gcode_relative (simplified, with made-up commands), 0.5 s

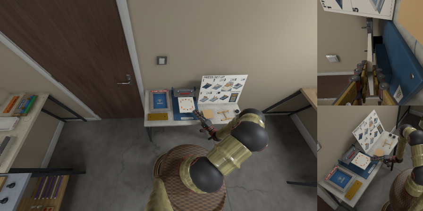R 529 -134 921, 81 59 1, 1 0 -100, 11. Base. Camera 44 189 1898, 48 2 -87, 5 -100 0

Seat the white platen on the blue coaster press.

G91 G1 X0.0 Y-0.8 Z-12.1 A0.5 B-0.2 C0.1 S0.0
